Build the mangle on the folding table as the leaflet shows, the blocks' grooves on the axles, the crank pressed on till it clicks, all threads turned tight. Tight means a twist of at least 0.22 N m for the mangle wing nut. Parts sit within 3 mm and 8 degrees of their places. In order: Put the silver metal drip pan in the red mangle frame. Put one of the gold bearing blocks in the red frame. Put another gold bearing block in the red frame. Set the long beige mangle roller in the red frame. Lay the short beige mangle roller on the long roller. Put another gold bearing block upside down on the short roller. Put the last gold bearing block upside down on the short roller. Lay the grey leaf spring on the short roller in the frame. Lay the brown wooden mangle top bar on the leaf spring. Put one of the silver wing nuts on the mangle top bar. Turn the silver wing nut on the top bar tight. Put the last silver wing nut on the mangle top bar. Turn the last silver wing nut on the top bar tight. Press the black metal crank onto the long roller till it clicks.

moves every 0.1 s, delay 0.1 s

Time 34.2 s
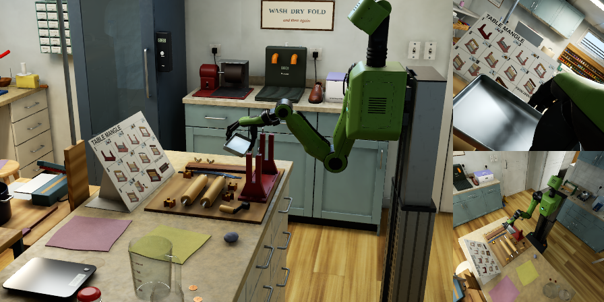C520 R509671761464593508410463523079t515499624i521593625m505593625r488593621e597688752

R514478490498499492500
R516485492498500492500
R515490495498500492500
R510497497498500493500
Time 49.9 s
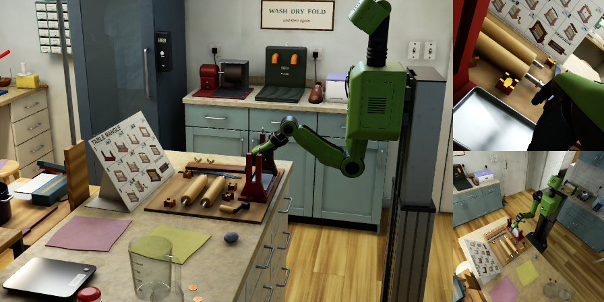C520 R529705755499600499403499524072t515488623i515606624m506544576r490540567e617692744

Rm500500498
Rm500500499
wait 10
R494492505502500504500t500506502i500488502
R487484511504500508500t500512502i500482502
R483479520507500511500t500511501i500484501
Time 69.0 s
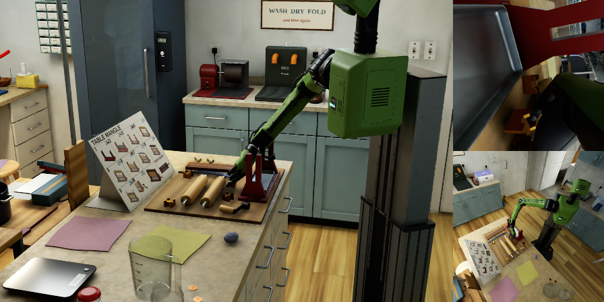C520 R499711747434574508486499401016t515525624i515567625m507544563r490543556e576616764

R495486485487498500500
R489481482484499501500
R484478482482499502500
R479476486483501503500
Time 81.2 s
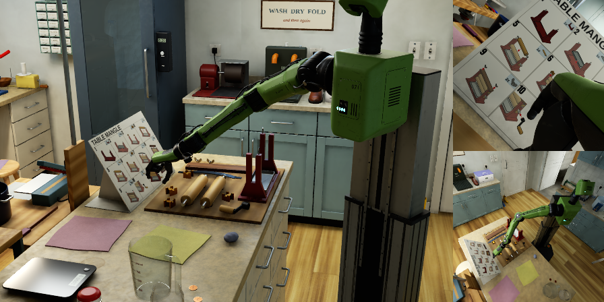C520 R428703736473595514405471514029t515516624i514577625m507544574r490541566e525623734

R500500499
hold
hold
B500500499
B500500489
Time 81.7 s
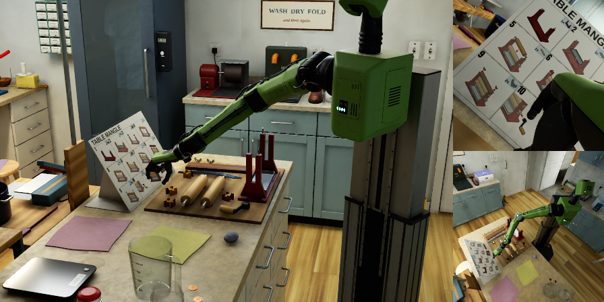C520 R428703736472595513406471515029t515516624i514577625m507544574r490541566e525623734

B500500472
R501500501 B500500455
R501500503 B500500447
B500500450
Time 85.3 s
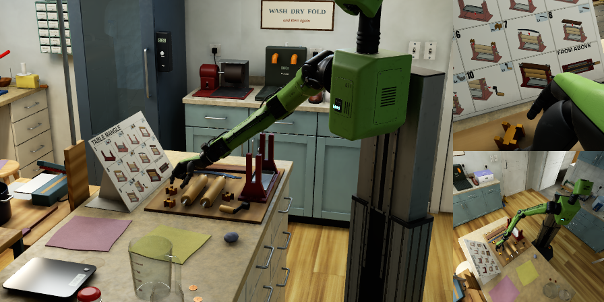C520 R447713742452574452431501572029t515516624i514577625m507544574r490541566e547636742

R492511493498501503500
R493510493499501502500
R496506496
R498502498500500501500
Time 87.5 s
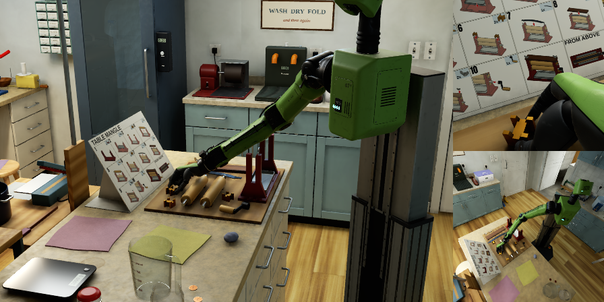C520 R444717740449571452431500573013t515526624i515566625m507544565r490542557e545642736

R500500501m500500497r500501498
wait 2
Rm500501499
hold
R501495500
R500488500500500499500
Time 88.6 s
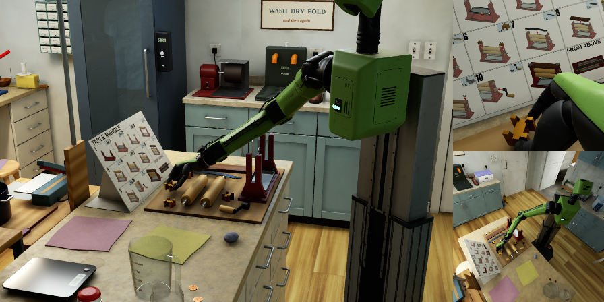C520 R442709737449571452432501573014t515526624i515566625m507545563r490543556e545636741

R488471456500502501500
R491468454499502501500
R497467455499502501500
R501466456499501501500
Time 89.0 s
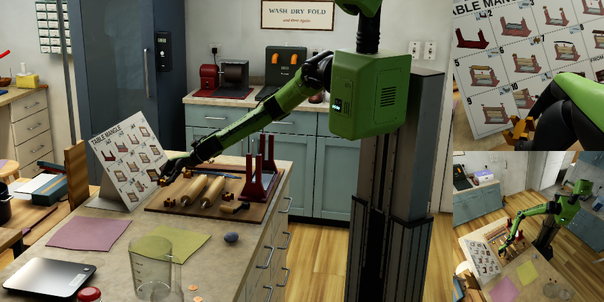C520 R437697718447570453434501575014t515526624i515566625m507545563r490543556e543633742

R505465457499501501500
R509464458499502501500
R514463461500502501500
R518462463500501501500
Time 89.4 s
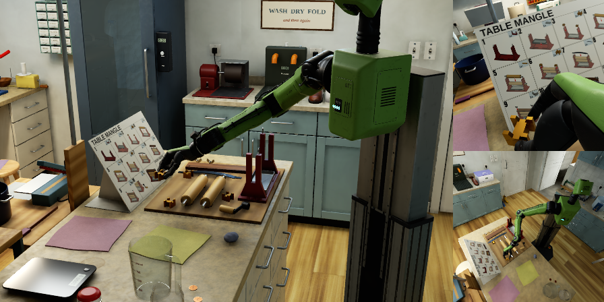C520 R440682701444569454437500577014t515526624i515566625m507545563r490543556e542630743

R523462465499501501500
R526463468499502501500
R527465472499502501500
R527469477499501501500
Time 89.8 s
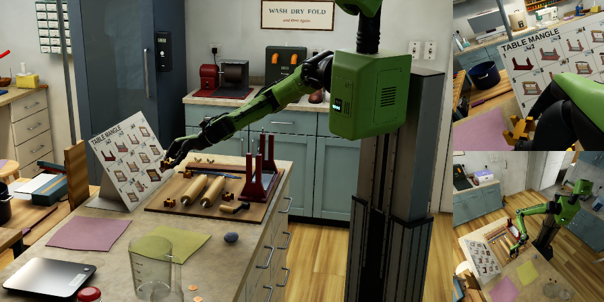C520 R450666687441568455439499579014t515526624i515566625m507545563r490543556e540627745

R524475483499501501500
R519481489
R512488493
R505496497500500500500
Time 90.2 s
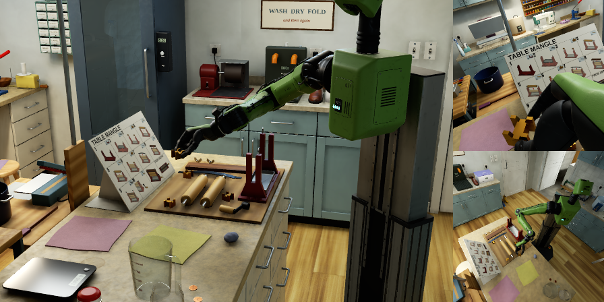C520 R459656680440566456440499580014t515526624i515566625m507545563r490543556e539625745

hold
hold
hold
B500500499
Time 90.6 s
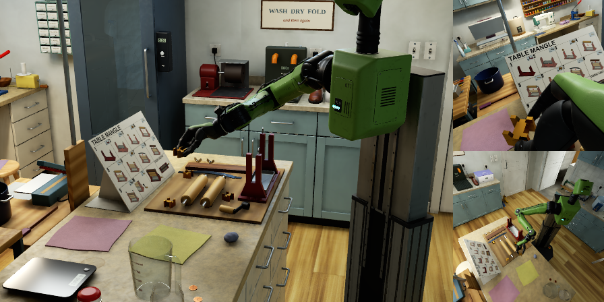C520 R459655680440566456440499580014t515526624i515566625m507545563r490543556e539625745

B500500494
B500500485
B500500474
R501499501 B500500464
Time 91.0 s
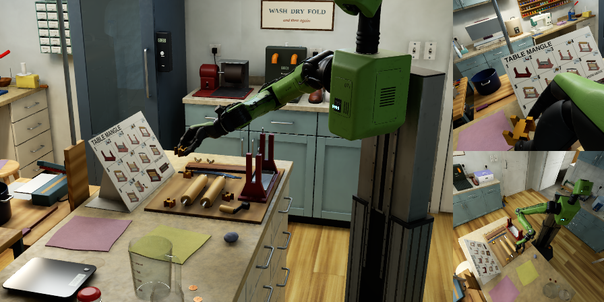C520 R460655685438567458443499582014t515526624i515566625m507545563r490543556e543626748

B500500454
B500500445
B500500437
R501499501 B500500431
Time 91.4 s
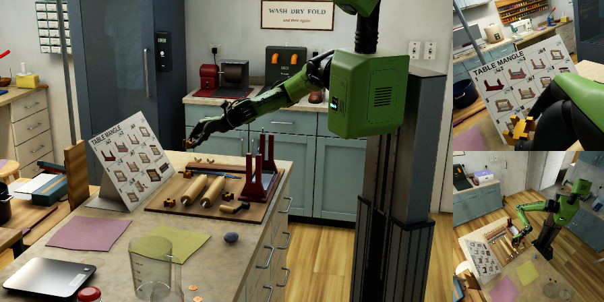C520 R468655708432566468457499590014t515526624i515566625m507545563r490543556e559625757

B500500425
B500500421
B500500419
B500500418
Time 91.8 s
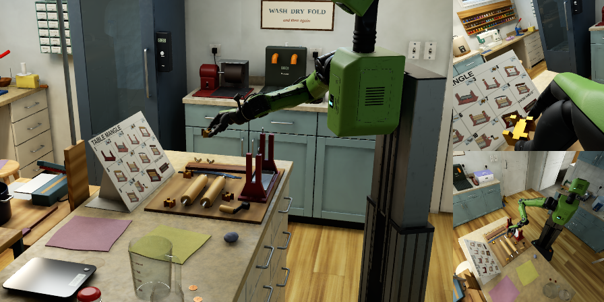C520 R486655738427566484478499598014t515526624i515566625m507545563r490543556e585624766

Rt501518495i503482494 B500500419
B500500420
B500500423
B500500428
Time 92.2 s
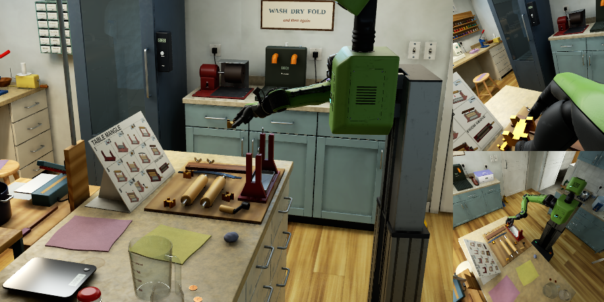C520 R510655764425566502501499600014t514526624i515566625m507545563r490543556e613624768

B500500434
B500500442
R499500499 B500500450
B500500459
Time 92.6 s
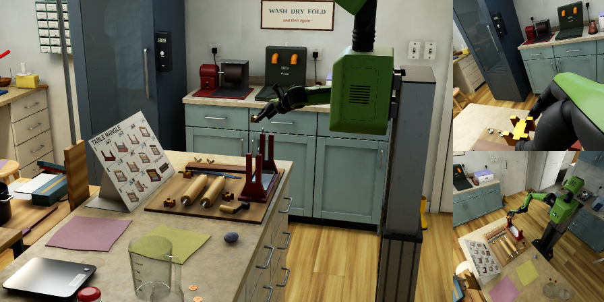C520 R532655780427566515519499598014t514526624i515566625m507545563r490543556e634624765

B500500469
R499499499 B500500480
B500500491
R498499499
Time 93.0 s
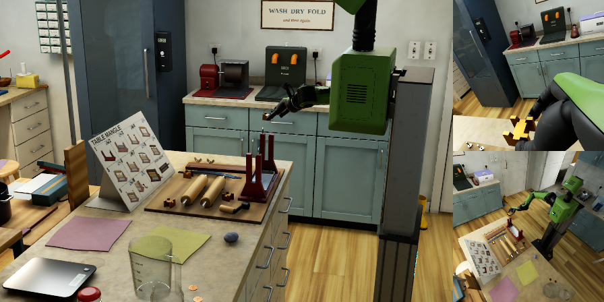C520 R541655784428566520525499597014t514526624i515566625m507545563r490543556e641625762

hold
hold
hold
hold
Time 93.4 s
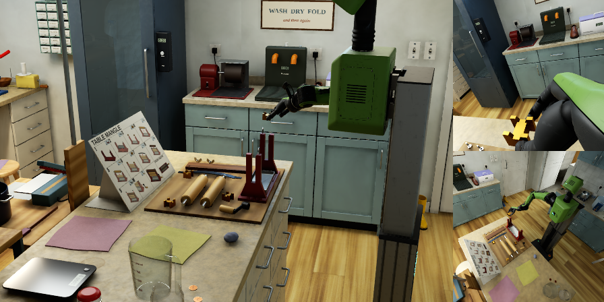C520 R540655784428566520525499597014t514526624i515566625m507545563r490543556e641626762

R500504500e500504500
R500511499e500511500
R500519499e500519500
R500522499e500523500
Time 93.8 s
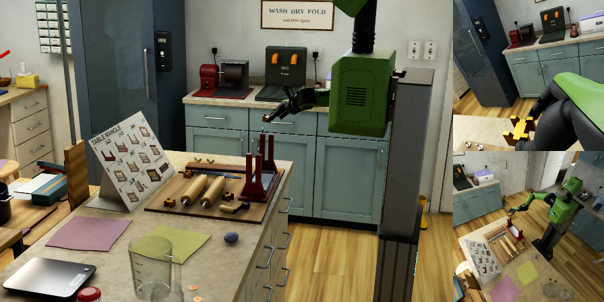C520 R540660784428566520525499597014t514526624i515566625m507545563r490543556e641630762

R500520500e500521500
R500513499e500514500
R500504499
hold
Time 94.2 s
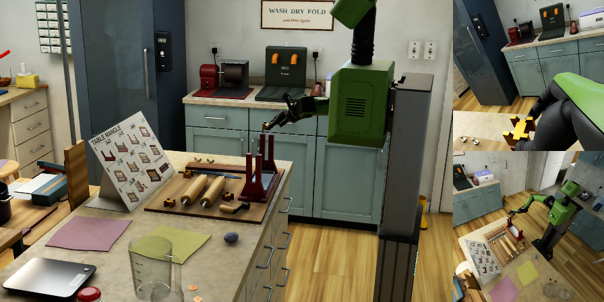C520 R540666784428566520525499597014t514526624i515566625m507545563r490543556e641636762

hold
hold
R501505501499500500500
R500509502498501500500
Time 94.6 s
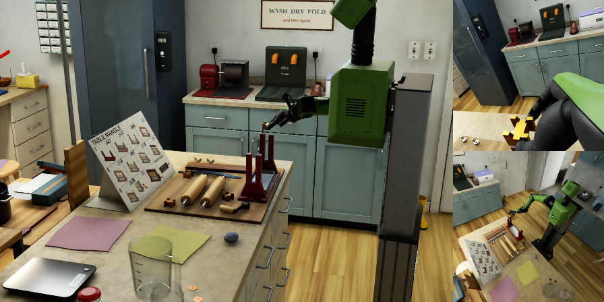C520 R540666784428566519525499597014t514526624i515566625m507545563r490543556e641636762

R500510502498501499500
R500509501498501499500
hold
R500501500
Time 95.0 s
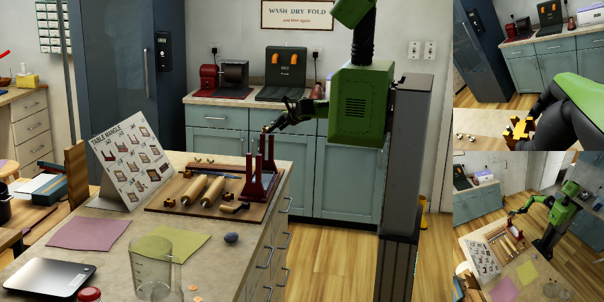C520 R540670785429568519527502596014t514526624i515566625m507545563r490543556e641640760

hold
hold
R500502500
R500504500500500499500
R500504500
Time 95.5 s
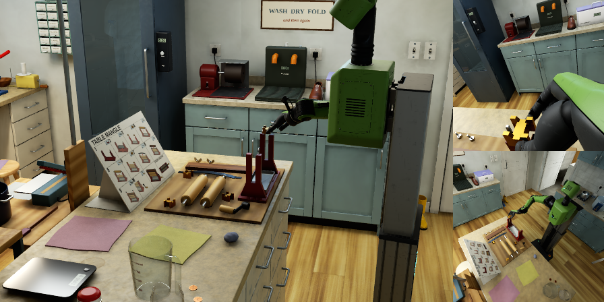C520 R540671785429568519527502596014t514526624i515566625m507545563r490543556e641641759

R500502501
R500501501500500500500
hold
hold
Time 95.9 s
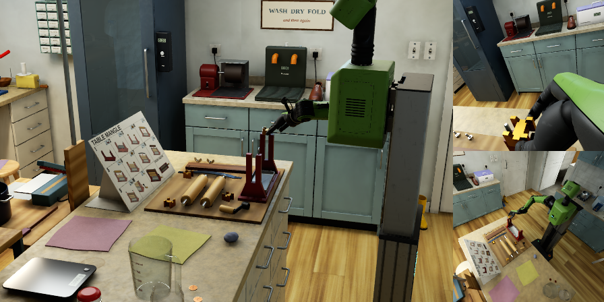C520 R540671785429568518527502596014t514526624i515565625m507545563r490543556e641641759

R500500499
R500500498
R500500498
R499500498500500500500t503518495i503483495
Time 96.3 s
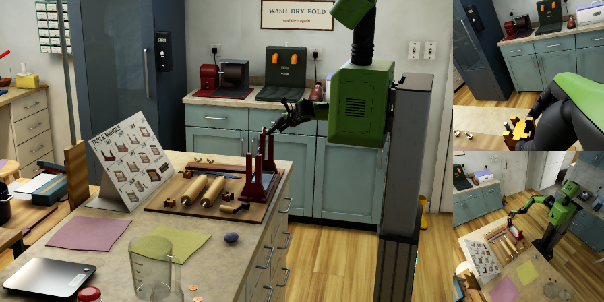C520 R540672785429568518527502596014t514526624i515566625m507545563r490543556e641641759

hold
R500500500
R501501501
hold
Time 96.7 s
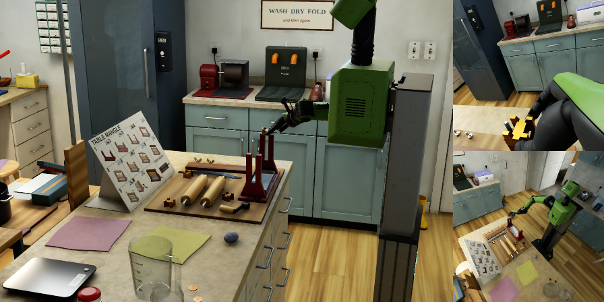C520 R540672785430569518527502596014t515526624i515566625m507545563r490543556e641642758

R500502500
R500502500500500499500
R499502499
hold
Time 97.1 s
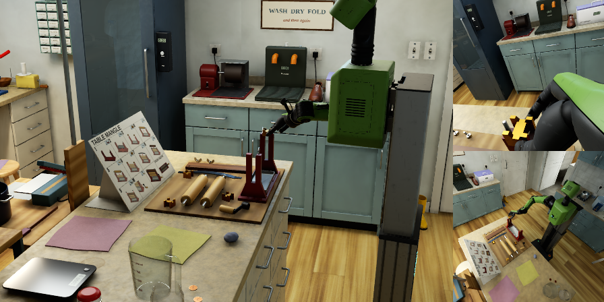C520 R540673785430569518527502596014t515526624i515566625m507545563r490543556e641643758

hold
hold
R501502500
R500507500e501505501
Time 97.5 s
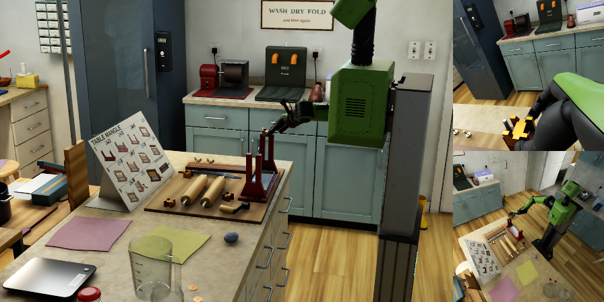C520 R540673785430569518527502596014t515526624i515566625m507545563r490543556e641643758

R500515500e500514501
R500522499e500523500
R500527499e500525498
R500529499e501527497
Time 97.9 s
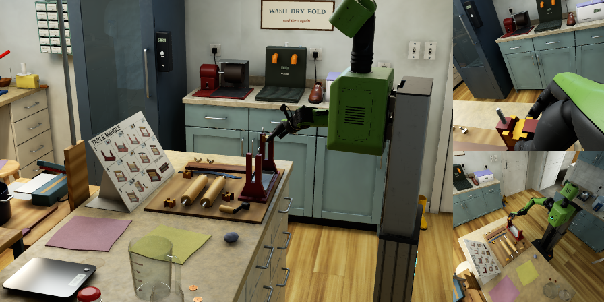C520 R540682785430569518526502596014t515526624i515566625m507545563r490543556e641651758

R500527499e500525498
R500524499e500523500
R500522499e500522500
R500523499e500523500
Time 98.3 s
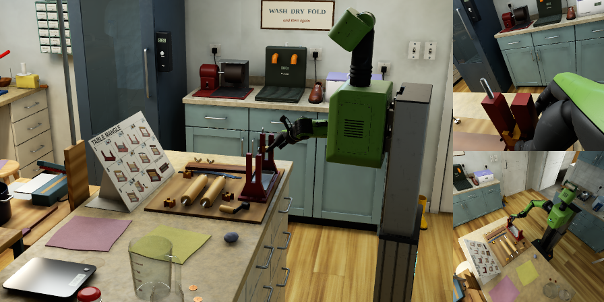C520 R540693785430570517526503596014t515526624i515566625m507545563r490543556e641662757

R499521500e500522501
R499515500e499518502
R500507499
R500501499
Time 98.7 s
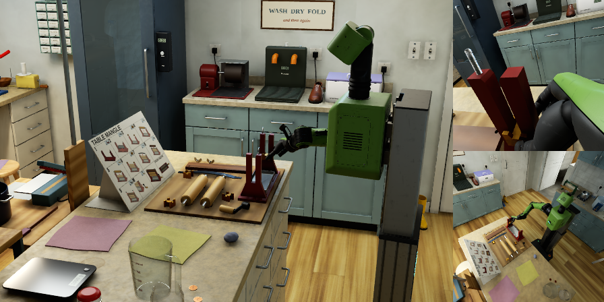C520 R540699785430569518527502596014t515526624i515566625m507545563r490543556e641669758

hold
hold
hold
Rt501510498i501490498
Rt500501500i500499500
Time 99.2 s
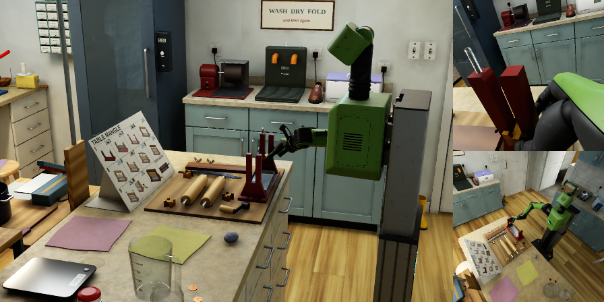C520 R540699785430569518527502596014t515526624i515566625m507545563r490543556e641669758

Rt500499500i500501500
Rt500497500i500502500
Rt500496500i500503500
Rt500493500i500507500m500499502r500499502
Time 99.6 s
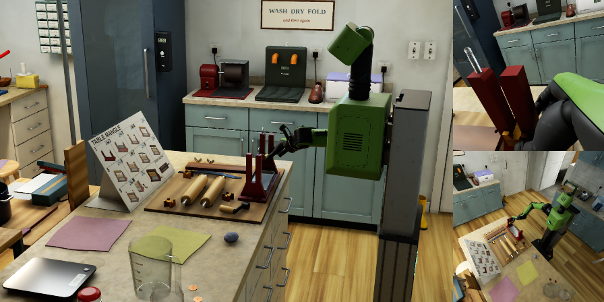C520 R540699785430569518527502596018t515524624i515568626m507545563r490543556e641669758

Rt500495500m500499506r500499505
Rm499500507r500499505
Rm499500506r500499506
Rm500500506r500499505
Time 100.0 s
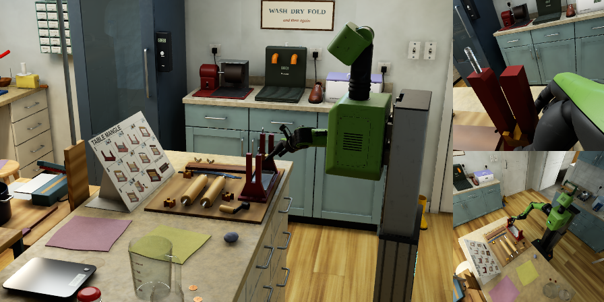C520 R540699785430569518527502596026t514518624i515575626m506544569r490541561e641669758

Rr500499504
hold
Rr500500501
Rm500500501r500500501
hold
R502499500
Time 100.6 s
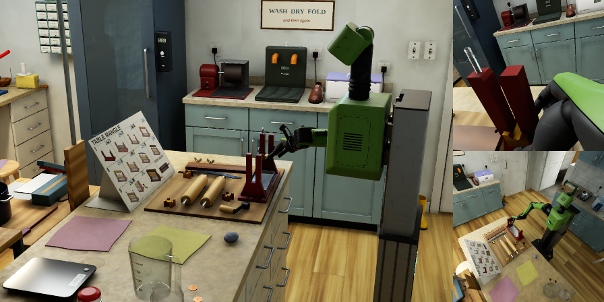C520 R540699785430569518527502596026t514518624i515575626m507544574r490540566e641669758

R505496499501500501500
R507493498
R507493497501500501500
R507494498
